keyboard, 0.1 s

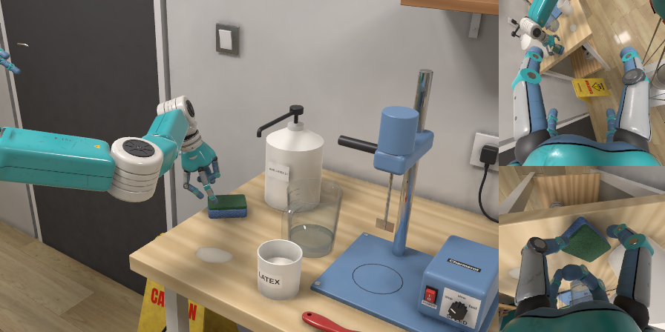R -81 623 1188, 37 93 3, 92 -38 11, 2, tips 0 -33 123, 53 0 123, 0 -17 79, -53 0 123. L -591 362 1238, 71 63 -31, -37 -3 -93, 126, tips 0 73 123, 73 0 123, 0 -73 123, -73 0 123. Camera 688, 1 43 91, 100 -1 0

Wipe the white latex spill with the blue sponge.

R> d1 f8
